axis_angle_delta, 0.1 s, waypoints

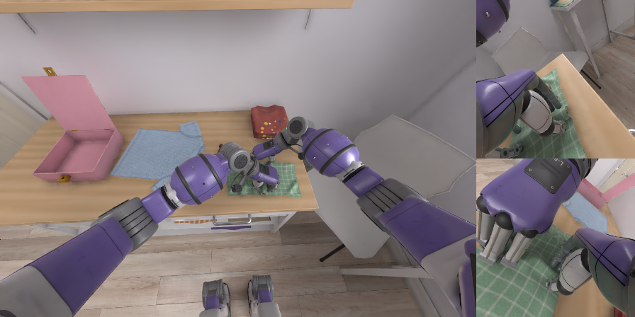R 495 -129 755, 0 2 -100, 5 100 2, 21, tips 15 26 124, 21 62 126, 4 62 125, -12 60 122. L 394 -126 756, 0 -2 -100, 5 100 -2, 24, tips 15 -25 124, 21 -63 126, 4 -65 126, -12 -63 121. Base. Head -5 55. Camera 155 -6 1308, 57 -5 -82, -9 -100 0

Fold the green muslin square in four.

right position: 0.0 0.2 -0.2; rotation: 0.93 0.08 -0.36 0.4; gripper: 1.3; thumb: 0.0 0.3 0.0; index: 0.0 -0.5 0.0; middle: 0.0 -0.5 0.0; ring: 0.0 -0.6 0.0
left position: 0.0 0.0 -0.2; rotation: -0.43 0.90 -0.04 0.1; gripper: 1.4; thumb: 0.0 -0.5 0.0; index: 0.0 0.6 0.0; middle: 0.0 0.6 0.0; ring: 0.0 0.5 0.0
base: 0.0 0.0 0.0
